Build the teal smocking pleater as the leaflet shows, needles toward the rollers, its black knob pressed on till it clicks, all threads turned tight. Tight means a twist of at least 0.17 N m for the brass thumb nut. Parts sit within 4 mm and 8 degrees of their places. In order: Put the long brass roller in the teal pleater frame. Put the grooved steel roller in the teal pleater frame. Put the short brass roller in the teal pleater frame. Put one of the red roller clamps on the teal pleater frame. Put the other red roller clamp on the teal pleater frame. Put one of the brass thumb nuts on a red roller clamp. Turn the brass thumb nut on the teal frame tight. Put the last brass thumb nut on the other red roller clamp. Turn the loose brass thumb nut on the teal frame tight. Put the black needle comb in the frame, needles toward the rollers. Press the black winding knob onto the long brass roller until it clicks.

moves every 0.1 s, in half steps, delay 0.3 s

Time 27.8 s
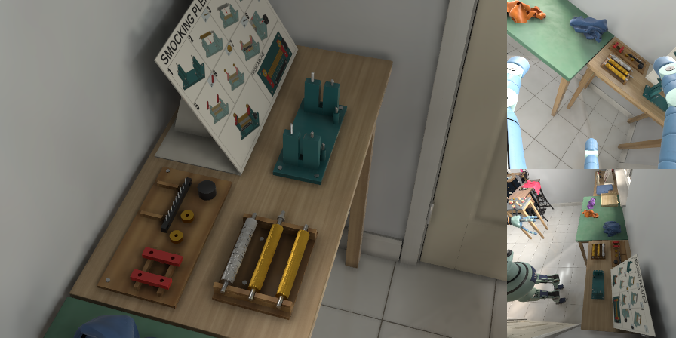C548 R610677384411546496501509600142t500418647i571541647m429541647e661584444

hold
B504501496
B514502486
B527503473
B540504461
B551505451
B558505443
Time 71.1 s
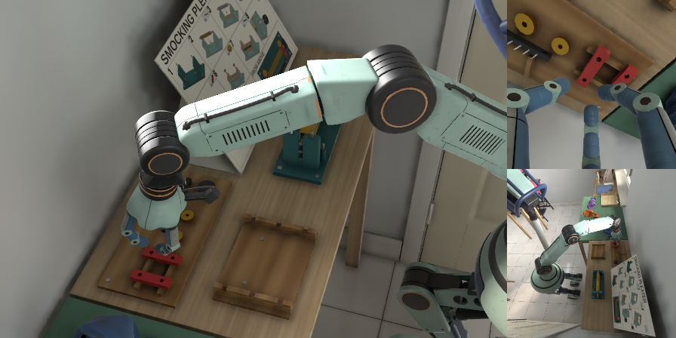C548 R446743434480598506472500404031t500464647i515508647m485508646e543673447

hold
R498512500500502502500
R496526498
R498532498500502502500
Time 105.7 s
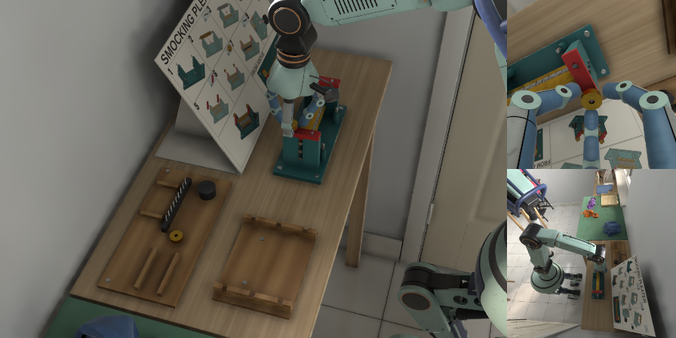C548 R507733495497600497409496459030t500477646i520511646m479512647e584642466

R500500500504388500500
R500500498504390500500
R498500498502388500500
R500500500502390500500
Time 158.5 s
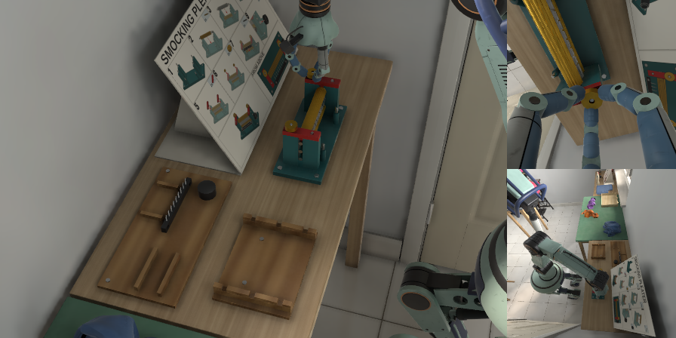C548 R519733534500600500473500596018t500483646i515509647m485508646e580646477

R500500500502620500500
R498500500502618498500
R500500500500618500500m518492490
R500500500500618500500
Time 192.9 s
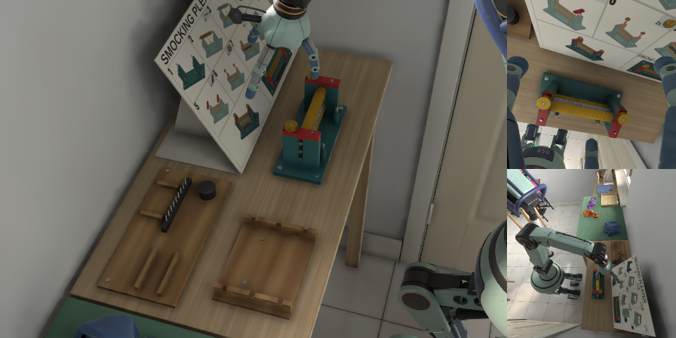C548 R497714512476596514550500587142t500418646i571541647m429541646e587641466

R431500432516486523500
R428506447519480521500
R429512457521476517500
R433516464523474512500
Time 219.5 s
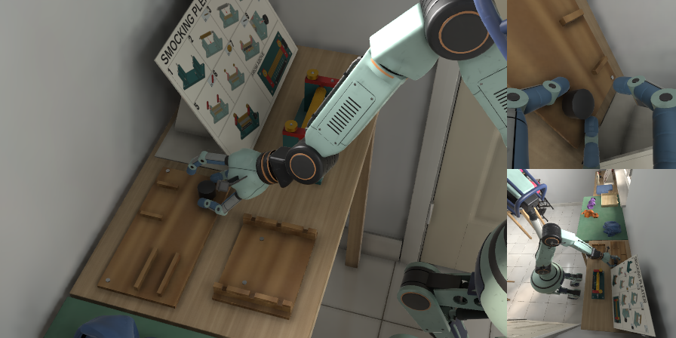C548 R464754476420553527502458591057t500463647i532518647m469518647e566651462

Rt500512500i492496502m507496502
Ri493496502
Ri493496502m507496502
Ri492496501m509495500
Rt500503499i491495500m509495500
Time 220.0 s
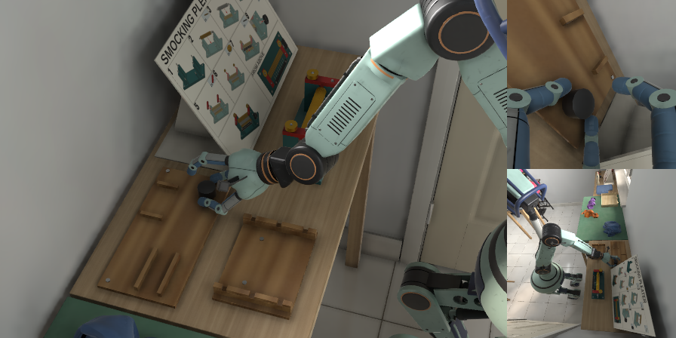C548 R464754476419553527502458591049t500469647i529517648m471517648e566651462

Rt500504499i490494499m509494500
Rt500506498i489494498m509492499
Rt500508497i489494497m509491498
Rt500510497
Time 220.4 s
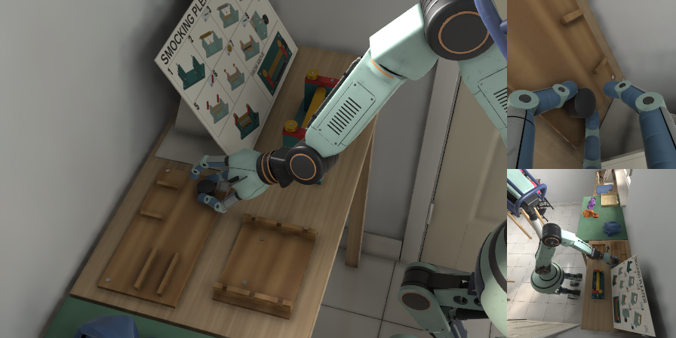C548 R464754476419553527502458591035t500473647i519511649m477515650e566651462

Rt500511496
hold
hold
R502484502502500500500
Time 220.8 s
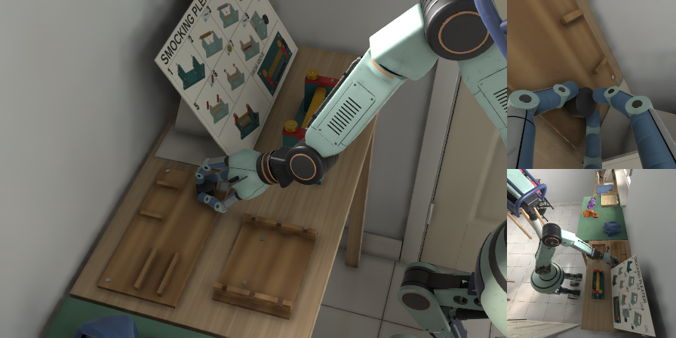C548 R464754476419553527502458591025t500475647i508505647m478516652e566651462

R504466502
R508446501502502500500
R510436501
R510430499498500498500
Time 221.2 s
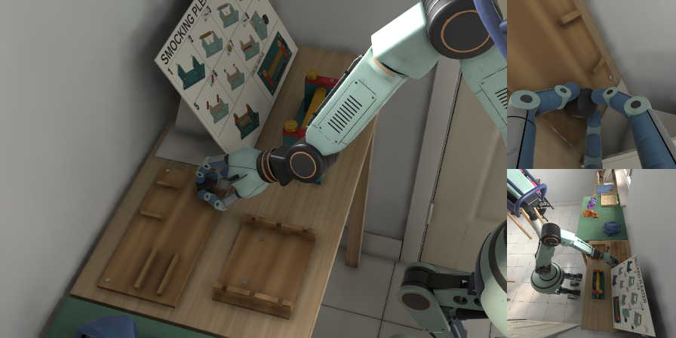C548 R464752477419553527502457590024t500476646i507504646m478517652e566651462

R508430499494498498500
R506428504490496501500
R507428510484494499500
R512432527476494496500
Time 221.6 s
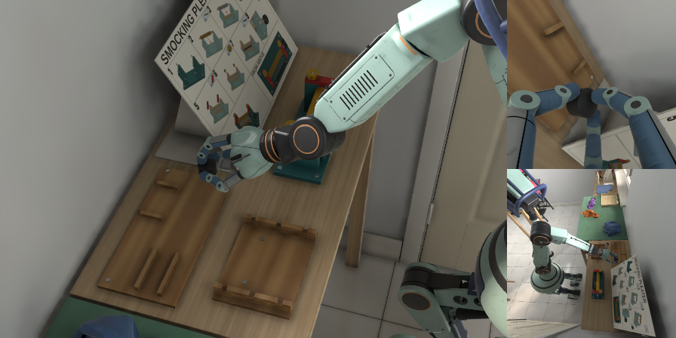C548 R466738476420553527502458591024t500476646i507504646m478517652e577645461

R517440541471494490500
R523460547477500488500
R529480544485506485500
R531490542491508483500
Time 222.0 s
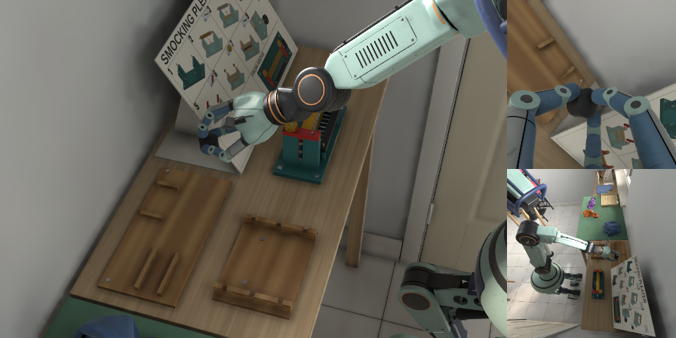C548 R469723480420558516498471596024t500476646i507504646m478517652e589640462

R533492548491508483500
R542494559489514479500
R549496569486520477500
R551498569486524475500
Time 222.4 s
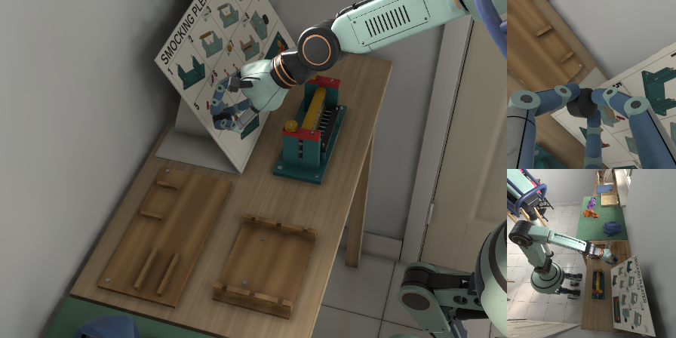C548 R475719489428568511498482598024t500476646i507504646m478517652e595638462

R551500567486526475500
R546500563486528477500
R544500559487528481500
R542502555487528481500
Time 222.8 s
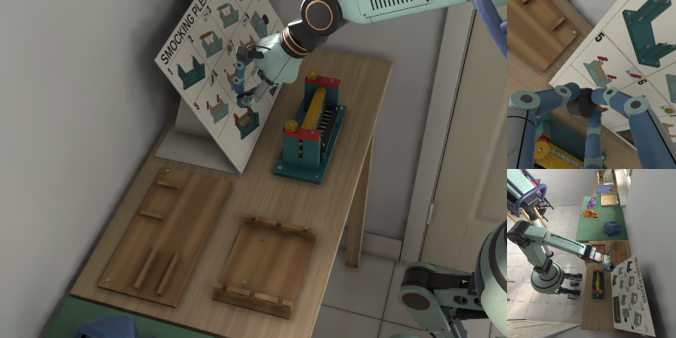C548 R486718503442581513510492599024t500476646i507504646m478517652e596638461

R540502553487530481500
R540504551487530483500
R537504548485530483500
R535502544485530485500
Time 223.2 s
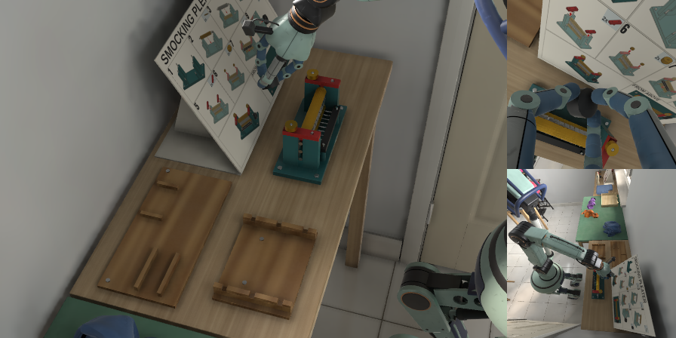C548 R497719516458589514530499595024t500476646i507505646m478517652e594639463

R533504542483530485500
R533504540483530487500
R531506540481530487500
R527504536481530489500
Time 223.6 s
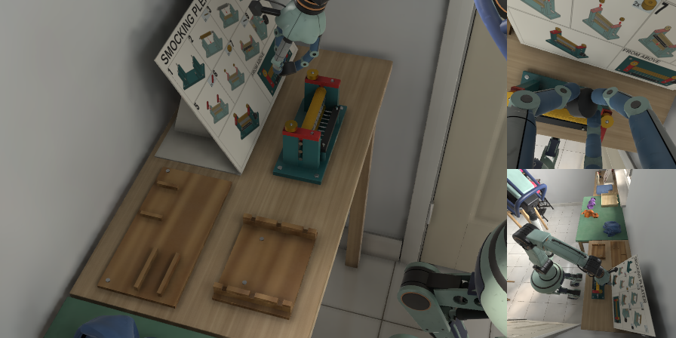C548 R505720526471595511551505586024t500476646i507504646m478517652e590640467

R527506536481530489500
R528504534481530489500
R528504534479530489500
R528502532479528491500
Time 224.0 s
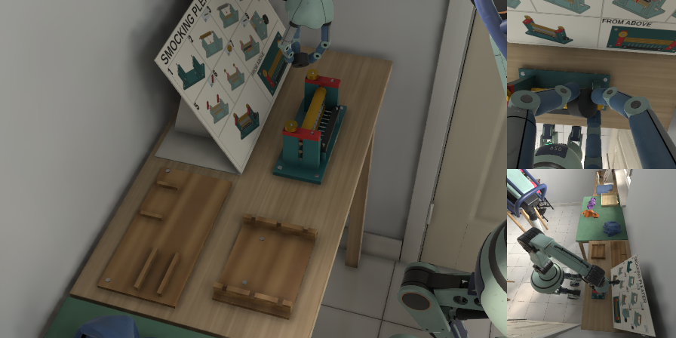C548 R512721534481598503569512571024t500476646i507504646m478517652e585643473

R530502532481528489500
R532500532481528489500
R532502532479528489500
R534506532479528491500
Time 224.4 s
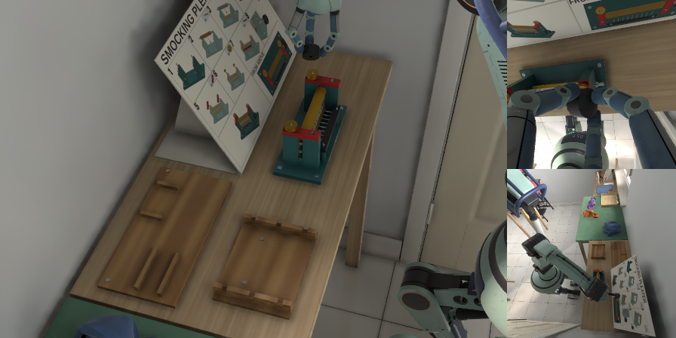C548 R518721541487599491584516552024t500477646i507504646m478517652e582646480

R530514528477526492500
R523532520478520494500
R513552515478512497500
R505562508482504501500
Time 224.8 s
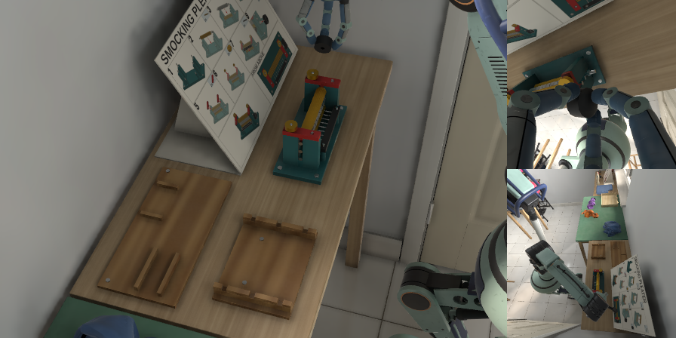C548 R526722547491597478594516531024t500477646i507504646m478517652e579651489

R500566502486500503500
R500568498488500505500
R500568496488500505500
R500568496486502505500
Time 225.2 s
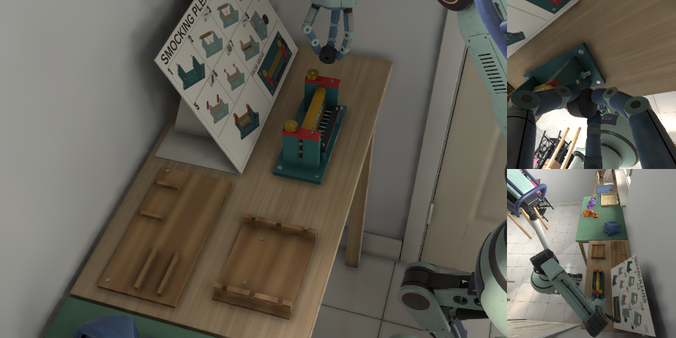C548 R528733550490593464596518521024t500477646i507504646m478517652e577657498

R502562496488502503500
R504552496490500503500
R502536494494500502500
R500520496496502502500
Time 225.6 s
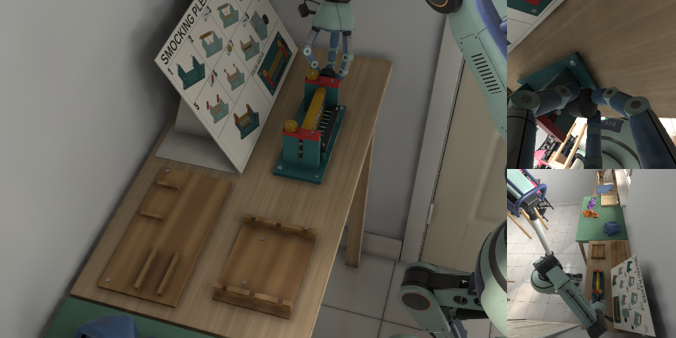C548 R528748549487589455596523518024t500477646i507504646m478517652e575662505

hold
hold
R500498494500498500500
R497498488
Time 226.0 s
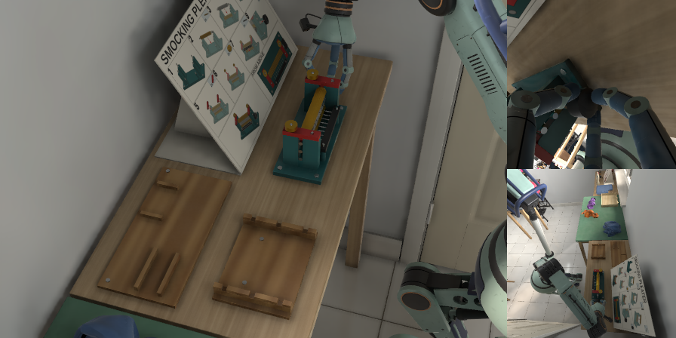C548 R528755548486586452595525517024t500477646i507504646m478517652e574666508

R495500486
R495500486
R497500486
R497498488
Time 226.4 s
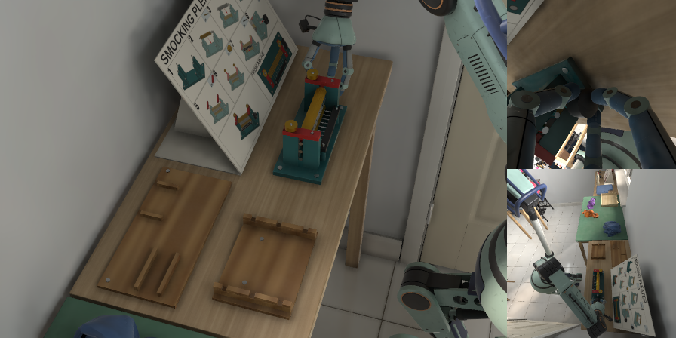C548 R527754546486586451595525518024t500477646i507504646m478517652e574665507

R497500492
hold
R500500500
hold
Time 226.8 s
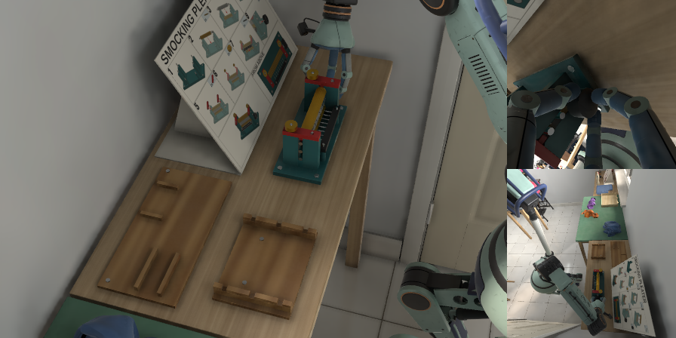C548 R527754544486586452595525518024t500477646i507504646m478517652e573664506

hold
R498500496
R497500492
R497500490
R497500490
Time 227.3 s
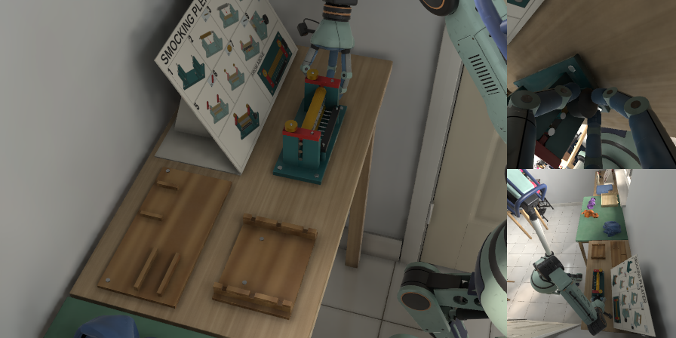C548 R527754543486586451595525518024t500477646i507504646m478517652e573664505

R497500488
R497500486500498500500
R497500490
Rt500497501i499499500
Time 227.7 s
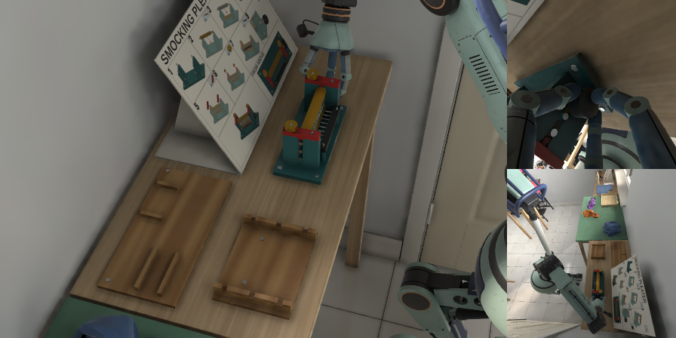C548 R526754542486586452595525517023t500477646i507505646m479518652e573663504

Rt500495502i498498500
Rt500493503i497497500
Ri494497498
R498502498t500500501i492497497
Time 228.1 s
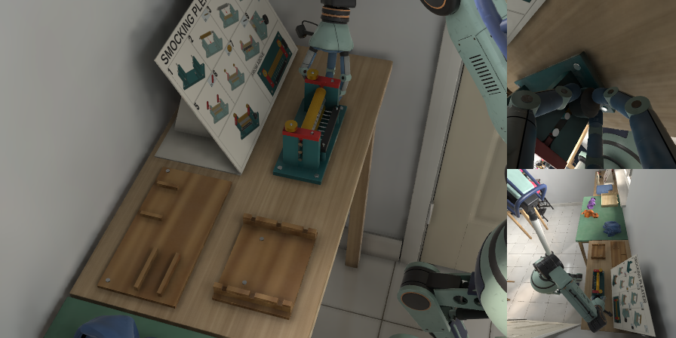C548 R526754541486587452595525518024t500477646i508505647m480519652e573663504

R498502504t500504499i490498496
R501502508
R501500510
R501500510t500507497i501503500
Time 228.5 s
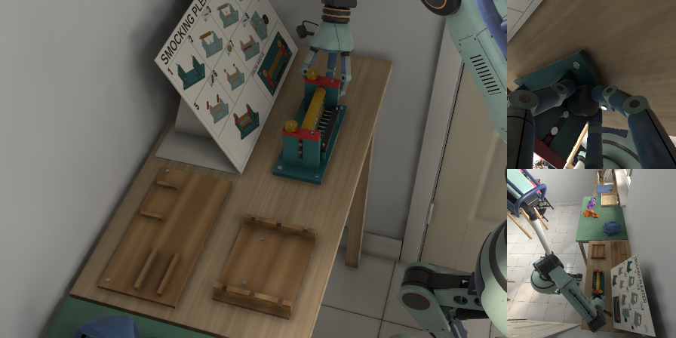C548 R526754541486587452595525518026t500471649i509503648m482516651e573663504

Rt500510495i505505501
Rt500512493i508505502
Rt500514492i503501501
R500498504t500514493i500498500
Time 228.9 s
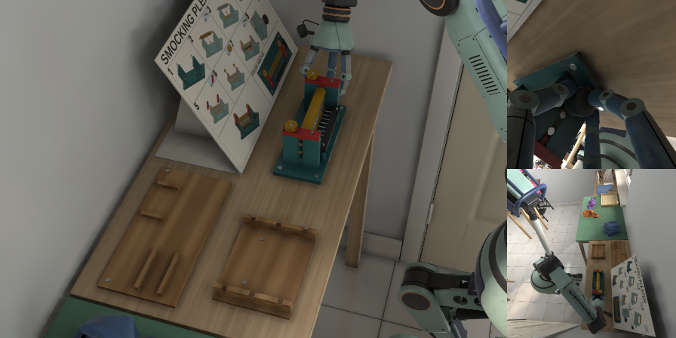C548 R527754542487586451595525518023t500472648i503503645m478514652e573664505

Rt500508497i499499500m505494498
Rt500500501m501498500
Rt500497501i502502500m498500500
Rt500495501i504503500m497501500
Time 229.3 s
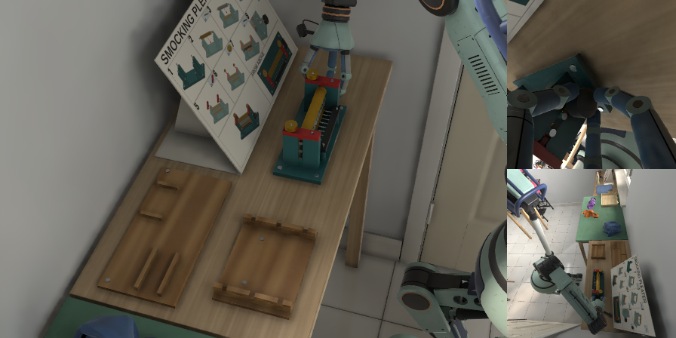C548 R526754543486586451595525518025t500476645i509505647m478516652e573664505

Rt500491500i511507500m492503497
Rt500480501i524514500m483507495
Rt500486500i522512500m488505495
Rt500495500m494502497
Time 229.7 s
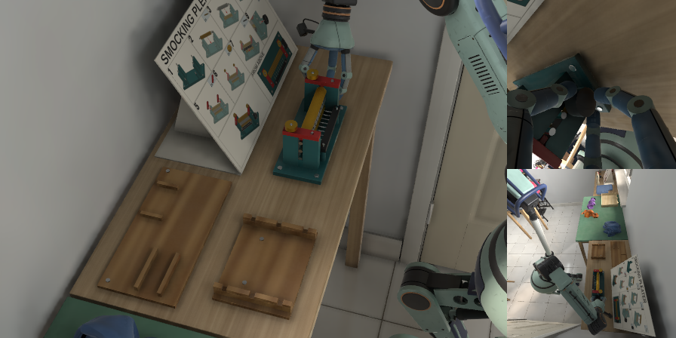C548 R527754543486586451595525518031t500471646i511507647m475517652e573664505

Rt500504500m501499499
Ri502501500
hold
hold
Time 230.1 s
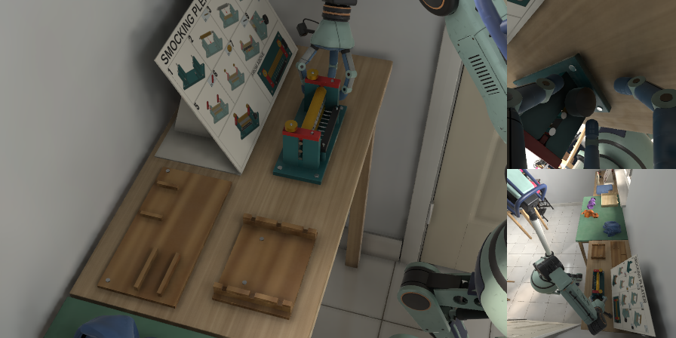C548 R527754543486586451595525518066t500457647i533519647m464521647e573664505

Rm501499500
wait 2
R500484500
R500464500
R500436500
R500414500502500500500
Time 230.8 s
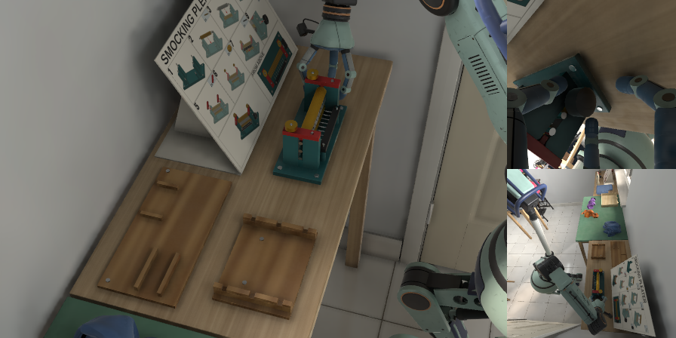C548 R527754543486586451595525518062t500461647i534520647m466520647e573664505

R502408500506500502500
R502408498514498503500
R506426496524496504500
R508446493531496508500
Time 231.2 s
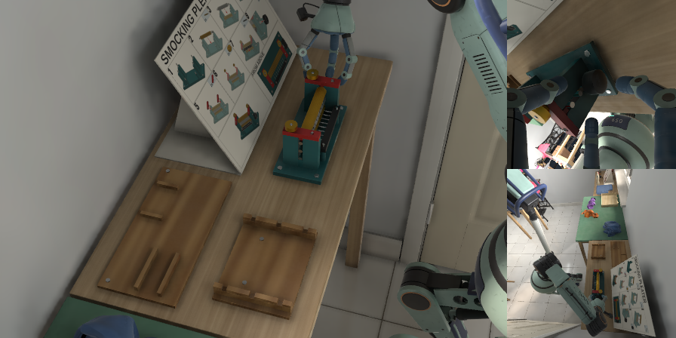C548 R527742543486587452595525518062t500461647i534520647m466520647e576660502

R508462493533496508500
R508470495535494508500
R508476495537494508500
R508480493537496508500
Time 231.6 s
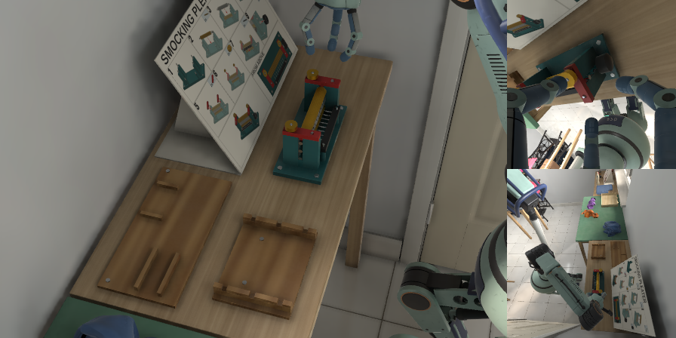C548 R528726543483593467594525524062t500461647i534520647m466520647e581651491

R507482491537496508500
R508482493537496508500
R510482493537496508500
R510482493537496508500
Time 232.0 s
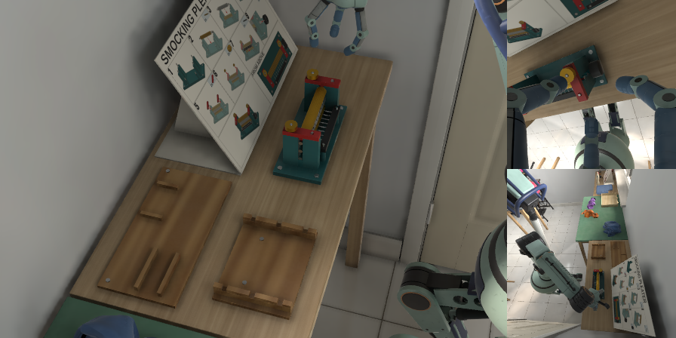C548 R529720542478597491591523534062t500461647i534520647m466520647e588643476

R508482493535496508500
R506486496528496506500
R504492498518496503500
hold
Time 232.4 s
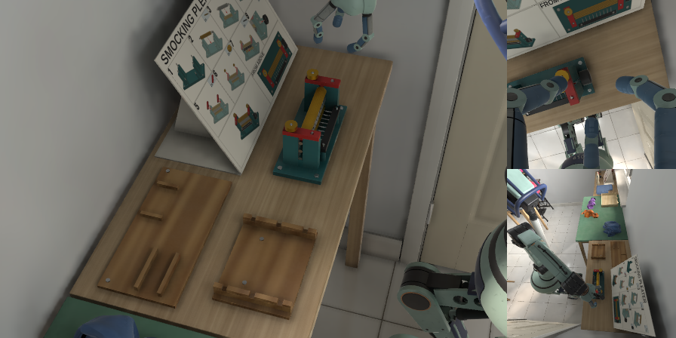C548 R531717542472595517589518543062t500461647i534520647m466520647e597638462

hold
hold
hold
hold
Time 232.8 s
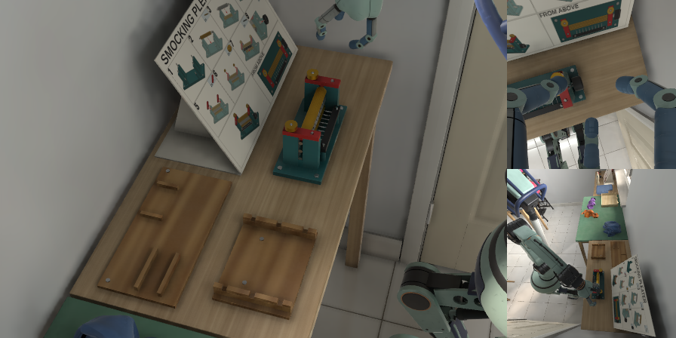C548 R532714541469590530587514547062t500461647i534520647m466520647e601637456

hold
hold
hold
hold
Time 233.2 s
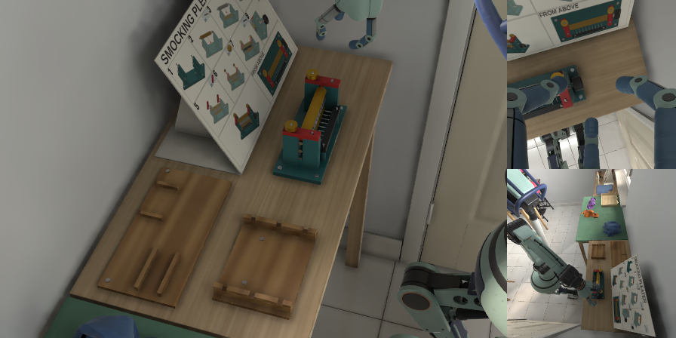C548 R532714541469590529587514547062t500461647i534520647m466520647e601637456

hold
hold
hold
hold
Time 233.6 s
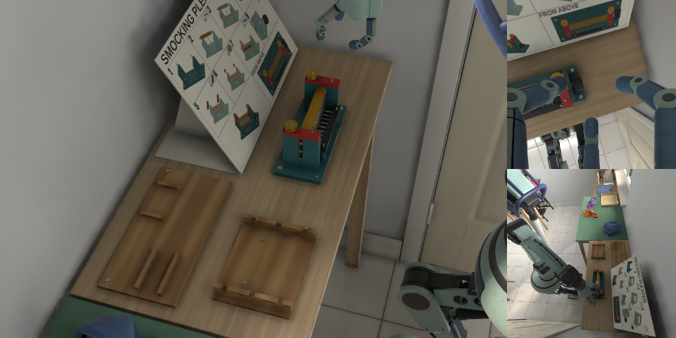C548 R532714541469590529587514547062t500461647i534520647m466520647e601637456

done
